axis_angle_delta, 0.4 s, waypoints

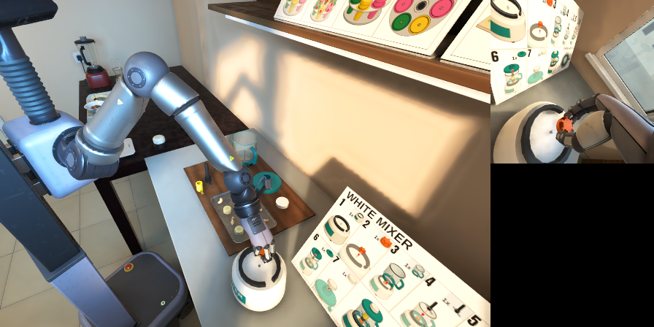R 216 -594 165, 0 0 -100, -40 -92 -1, 21, tips 13 21 104, 20 55 106, 5 54 105, -8 36 47. Base. Camera -84 -776 726, 62 48 -62, 61 -79 -1

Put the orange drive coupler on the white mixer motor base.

position: -0.2 -0.3 -3.0; rotation: -0.12 -0.06 -0.99 1.2; gripper: 0.6; thumb: 0.1 1.1 -0.3; index: -0.1 -0.5 -0.2; middle: 0.0 -0.5 -0.2; ring: 0.0 0.0 0.0
base: 0.0 0.0 0.0
